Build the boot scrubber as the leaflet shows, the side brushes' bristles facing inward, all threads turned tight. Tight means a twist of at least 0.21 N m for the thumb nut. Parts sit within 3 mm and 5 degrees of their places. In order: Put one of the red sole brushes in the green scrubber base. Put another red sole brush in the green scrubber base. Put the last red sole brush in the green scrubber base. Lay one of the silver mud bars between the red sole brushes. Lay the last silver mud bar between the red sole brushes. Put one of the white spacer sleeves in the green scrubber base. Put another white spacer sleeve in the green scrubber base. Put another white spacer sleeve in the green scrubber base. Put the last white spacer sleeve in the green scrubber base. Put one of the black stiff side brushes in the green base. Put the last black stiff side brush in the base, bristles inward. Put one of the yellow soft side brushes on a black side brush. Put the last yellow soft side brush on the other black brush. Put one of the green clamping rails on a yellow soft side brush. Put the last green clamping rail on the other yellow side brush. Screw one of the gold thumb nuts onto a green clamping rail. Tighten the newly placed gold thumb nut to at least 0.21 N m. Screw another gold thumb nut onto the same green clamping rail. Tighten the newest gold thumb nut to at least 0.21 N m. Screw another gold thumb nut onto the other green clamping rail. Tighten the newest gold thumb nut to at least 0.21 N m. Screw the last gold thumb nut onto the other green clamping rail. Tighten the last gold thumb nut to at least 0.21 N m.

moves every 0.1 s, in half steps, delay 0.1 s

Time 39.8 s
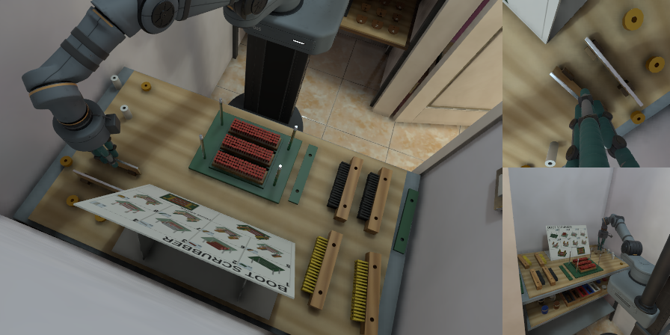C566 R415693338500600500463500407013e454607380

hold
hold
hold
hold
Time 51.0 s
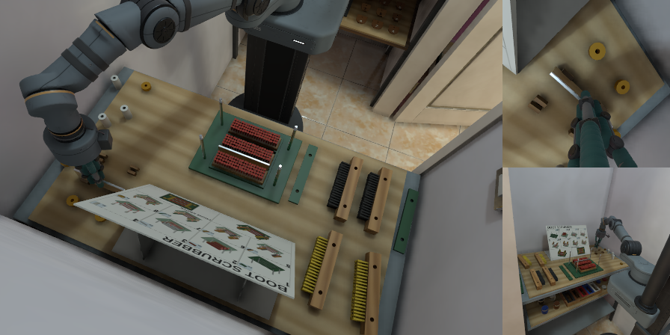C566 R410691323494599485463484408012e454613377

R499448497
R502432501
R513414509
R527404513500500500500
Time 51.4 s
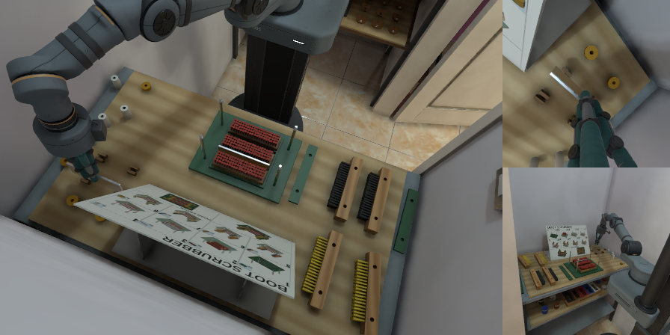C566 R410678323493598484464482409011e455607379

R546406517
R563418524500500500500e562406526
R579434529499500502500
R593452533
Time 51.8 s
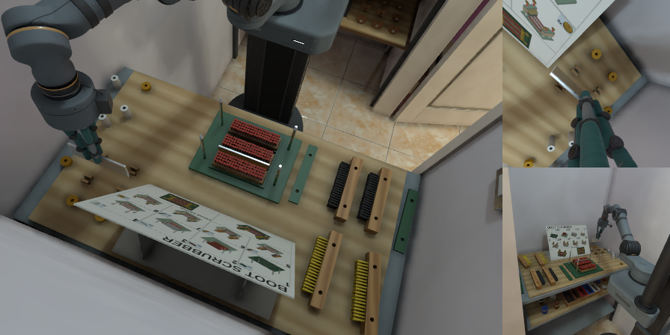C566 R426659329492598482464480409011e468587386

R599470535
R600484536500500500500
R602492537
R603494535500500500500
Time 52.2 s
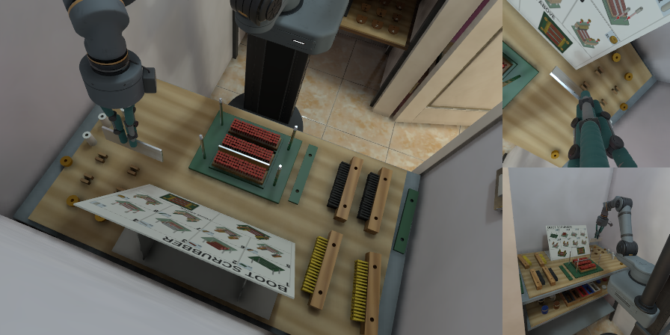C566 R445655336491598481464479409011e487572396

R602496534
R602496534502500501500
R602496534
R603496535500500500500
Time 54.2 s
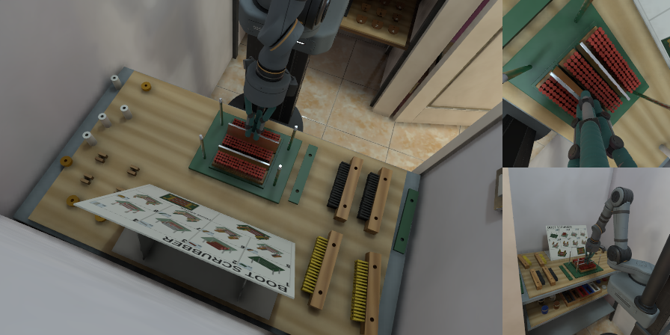C566 R509686358488597478465475410011e530565403

hold
R497500501
R494500501
R496502502
R500504500
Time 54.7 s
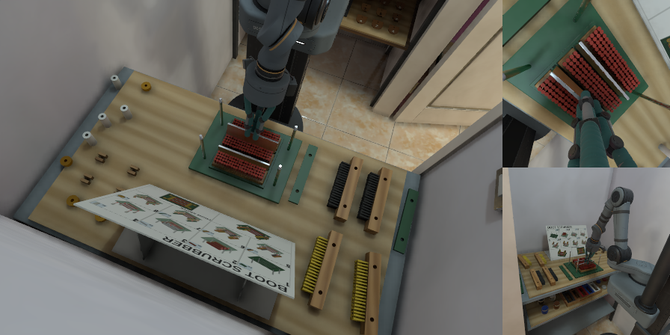C566 R508687358488597478465475410011e529565403

R502506501
R502506501
R503502502
R504500500e513502501
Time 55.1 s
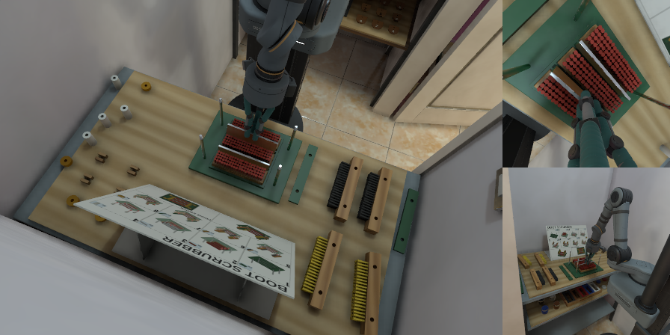C566 R508688358488597478465475410011e529566402

R504500500
R504500500502500501500
R500502496512502496500
R497502491524502489500
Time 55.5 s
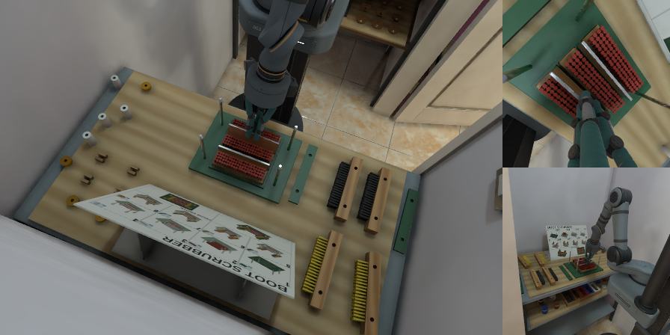C566 R509688358488598482464479409011e530567400

R494504487528500487500
R493506488523500486500
R494506494512500489500
R494506498503500492500
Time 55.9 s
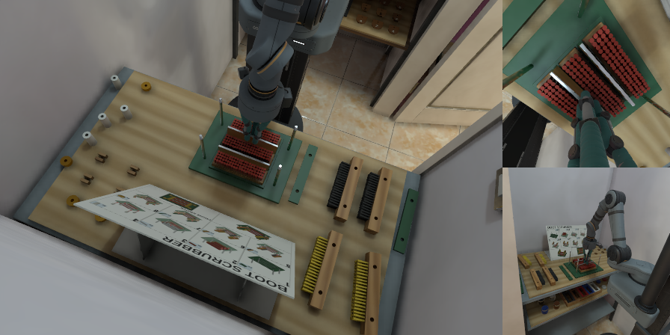C566 R508689355498600500463499407011e523570391

hold
hold
hold
R500500500500500500510
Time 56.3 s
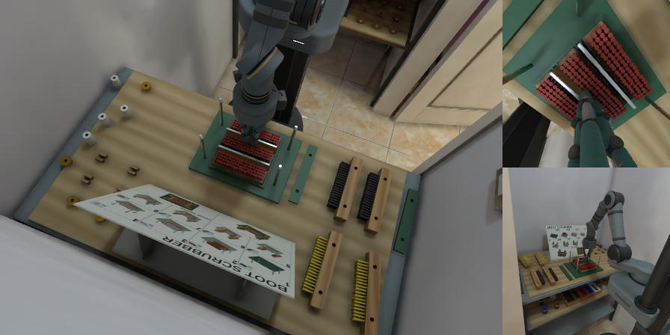C566 R508689355500600500463499407011e522570390

R500500500500500500507
hold
R500500500
hold
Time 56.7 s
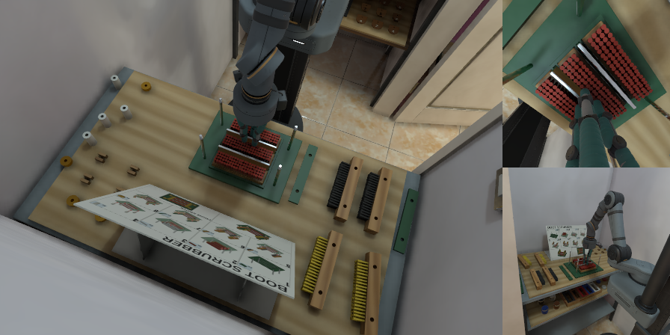C566 R508690355500600500463499407019e522570390

hold
R500488500
R500472500e513492520
R496446500e518486535
R489428502500502500525
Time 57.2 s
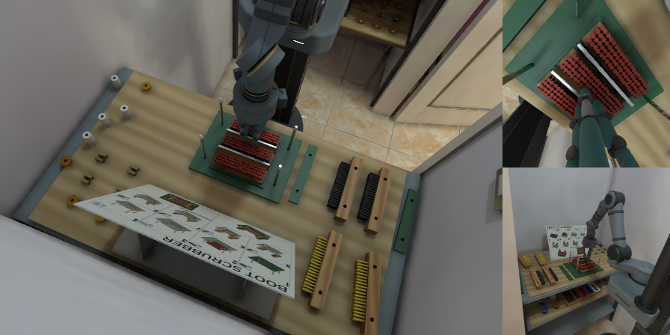C566 R507685355500600499463499407019e524569395

R460430507500504500500
R431446511501508498500
R410474514501510498500
R400498519502508501500
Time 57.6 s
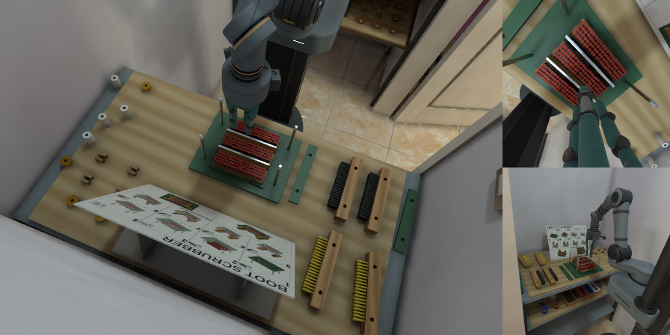C566 R494671358500600499458499409041e519566401

R398506522502508501500
R398506525500508500500
R401506529500506500500
R402504530500504500500
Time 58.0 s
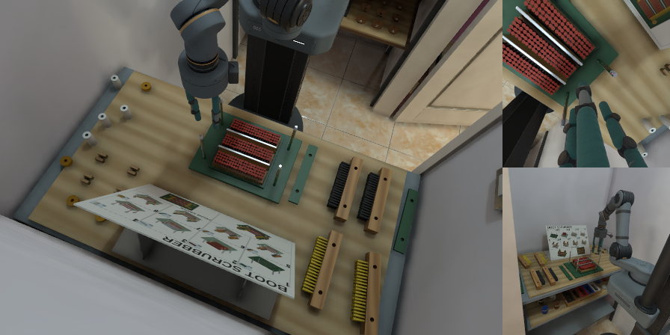C566 R475672362500600499454500411044e505568400

R402502530500504500500
R402504530501504503500
R402504530501504503500
R402502530500504500500
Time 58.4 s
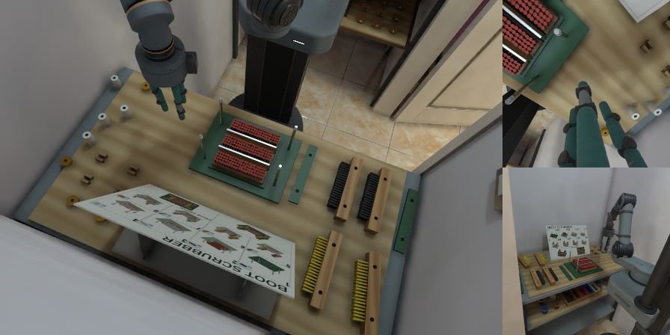C566 R453673369500600500451500413044e490570401

R402502530500504500500
R402506530
R404510531499504502500
R408518529499504502500
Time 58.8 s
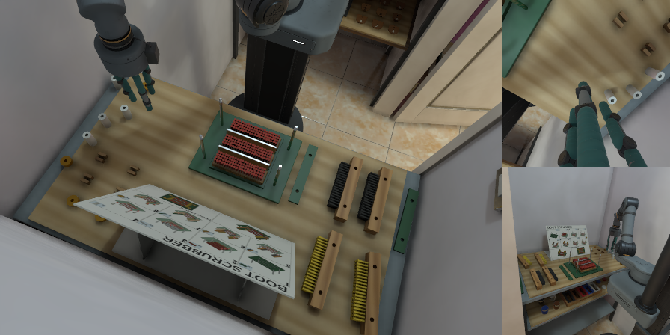C566 R431674376501600500449501414044e473575403

R428540523e443536499
R454558513499502502500
R479552503
R494534501
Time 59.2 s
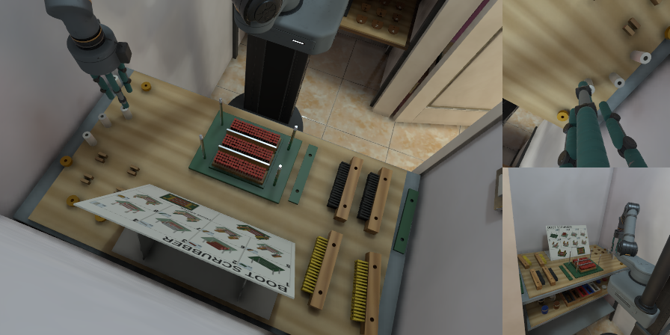C566 R417684380501600500447500415044e462583403

R502516501
R503504499
hold
hold
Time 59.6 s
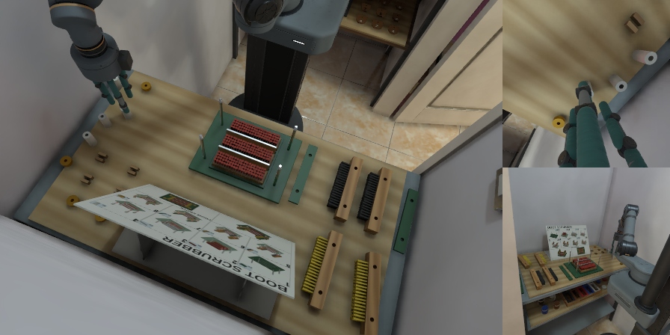C566 R417687380500600500447500415044e462583402

R498510496
R496522495
R497532493
R498540496
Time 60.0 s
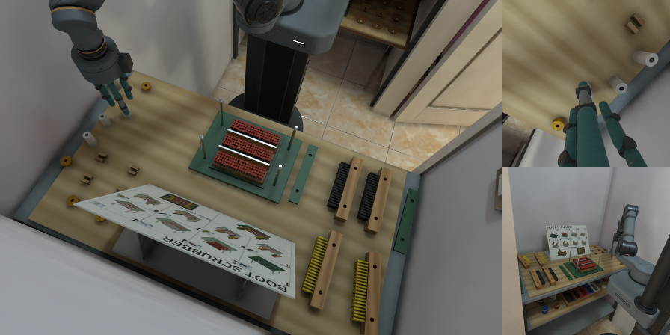C566 R416690379500600500447500415044e460585401

R498534499
R500522500
R500510500
hold
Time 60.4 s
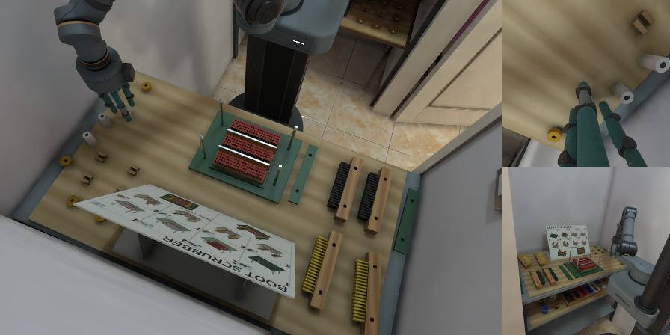C566 R416696379500600500447500415044e458588400

R500500500
R500500500500500500460
R500500500500500500460
R500500500500500500460
R500500500500500500461
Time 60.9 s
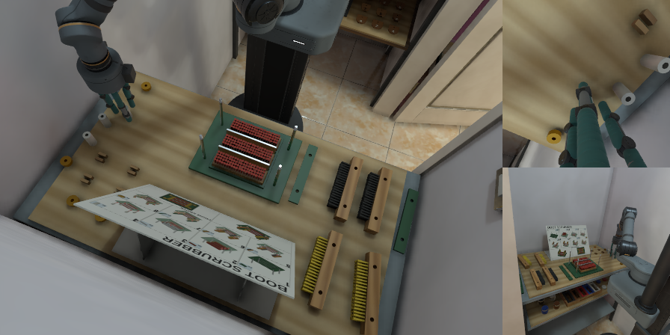C566 R416697379500600500447500415035e458588400

hold
hold
hold
hold
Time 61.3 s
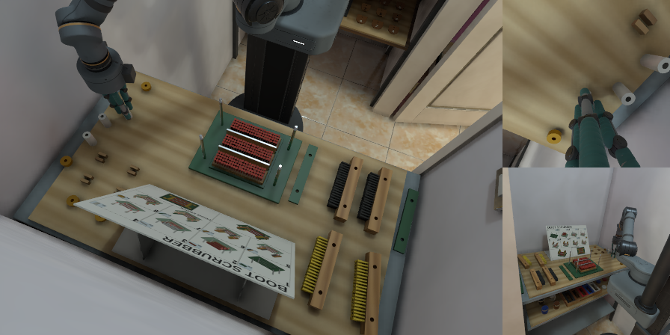C566 R416697379500600500447500415020e458588400

hold
hold
R500486500
R506470499
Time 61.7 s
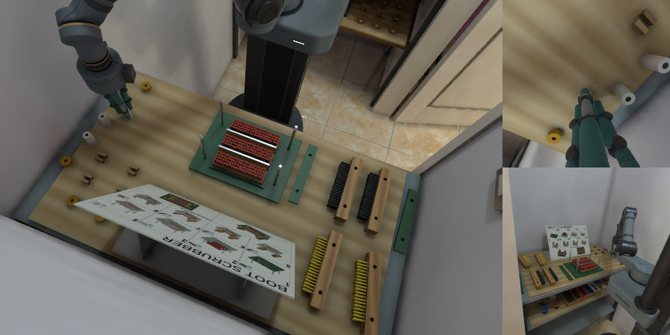C566 R416696379500600500447500415019e459587400

R530456498500502500500
R558448495500504500500
R581446492501506498500
R594448491501506498500
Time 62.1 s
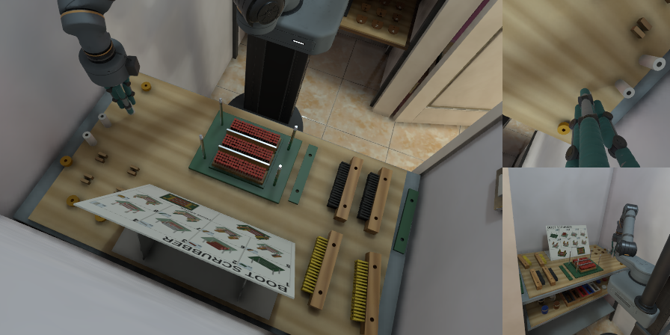C566 R424686378499600499445499416019e471578402

R595450492501508498500
R595450492501508498500
R596450491502506497500
R598450492502506497500
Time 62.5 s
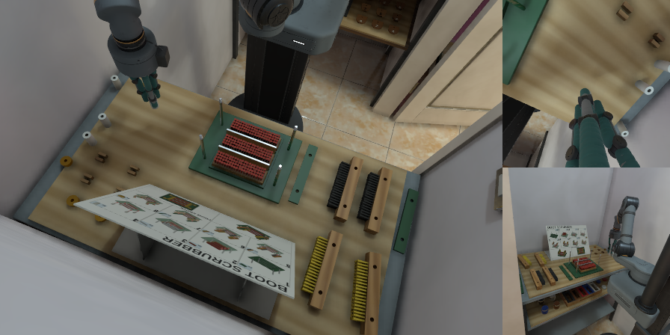C566 R445675376499600499441498419019e490569404

R598452492502508497500
R598450492501508498500
R596450491501506498500
R595452492501506498500e580488520
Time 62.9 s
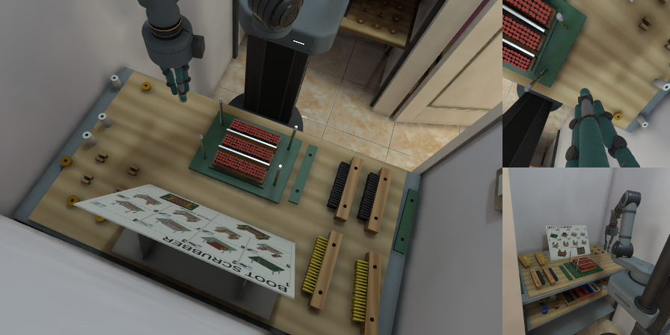C566 R467664374499600499437499423019e510564410

R589462491502506497500
R578476493501506498500
R545502496501504498500
R515520498
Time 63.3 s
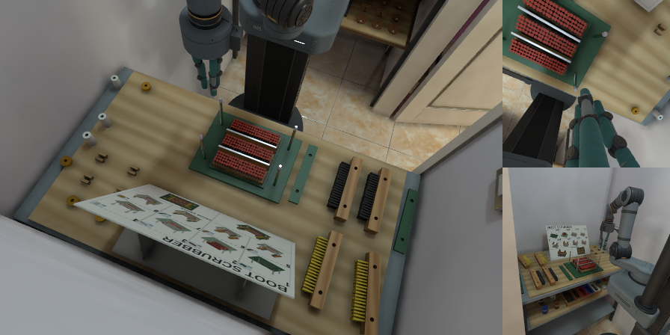C566 R485657373499600499433499425019e522563414

R501518498
hold
R500500500
hold
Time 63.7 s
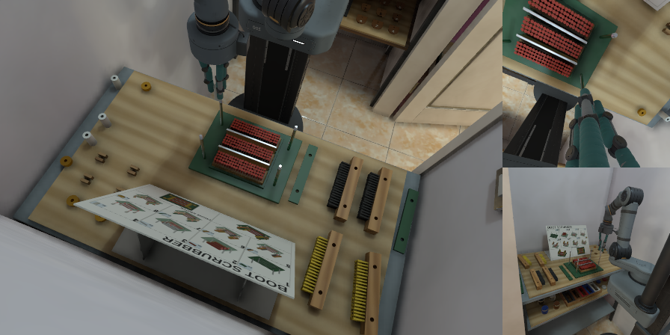C566 R486660373501600500433500426019e521563413

hold
R503502502
R507504504
R506504502
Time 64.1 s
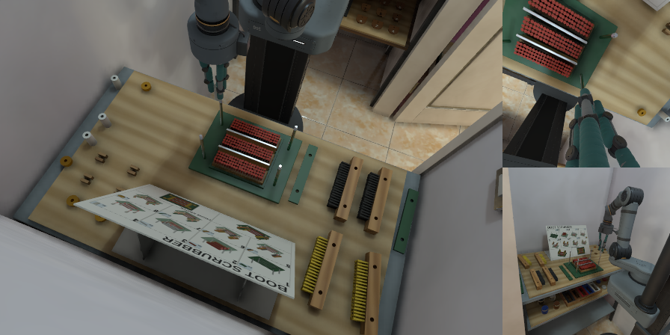C566 R486660373501600499433500426019e522563413

R504506500
R500512500
R499516502
R501516503
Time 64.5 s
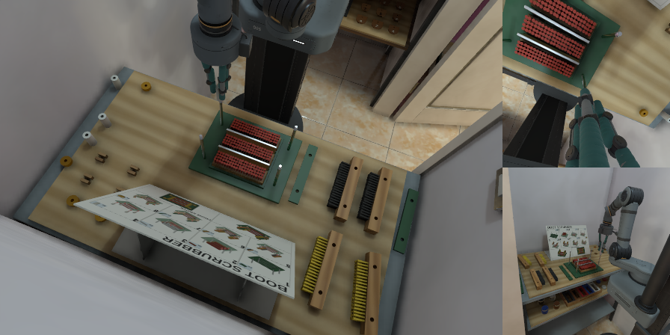C566 R487662373501600500433500426019e521563413

R500516504
R500512504
R501508503
R500506500
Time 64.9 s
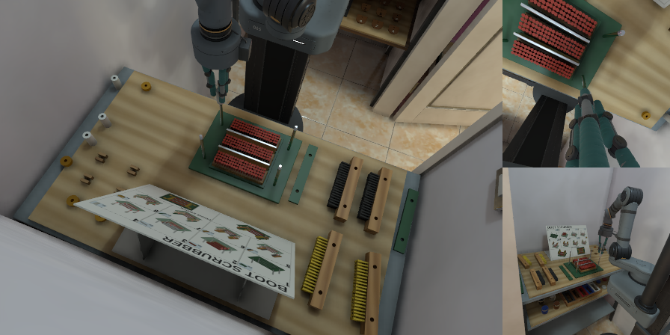C566 R486665373500600499433499426019e521563412

R500504496
R500504493
R501504491
R500504496
